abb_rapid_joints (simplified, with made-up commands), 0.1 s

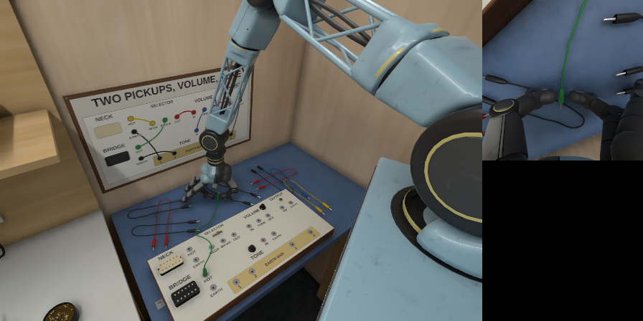R joints 32 68 14 99 -43 18 -18, 651 -222 13, 0 1 -100, 84 54 1, 19, tips 0 -22 158, 30 125 157, 0 20 160, -30 124 157. Torso joints 778. Base. Camera 182 341 724, 44 -68 -59, -84 -55 2
MoveAbsJ [31.8,67.8,13.7,99.1,-42.7,18.2,-17.6], v10, fine, tool0;
g_MoveTo 18.7;
Set_thumb [0.0,-22.3,158.0];
Set_index [30.3,124.8,156.9];
Set_middle [0.0,19.7,160.4];
Set_ring [-30.3,124.0,157.4];
Set_torso [778.3];
Set_base [0.0,0.0,0.0];

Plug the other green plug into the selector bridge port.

MoveAbsJ [31.1,68.8,12.9,98.6,-43.0,17.1,-17.2], v80, fine, tool0;
g_MoveTo 18.6;
Set_thumb [0.0,-22.8,158.1];
Set_index [30.3,125.1,157.1];
Set_middle [0.0,19.8,160.4];
Set_ring [-30.3,124.3,157.1];
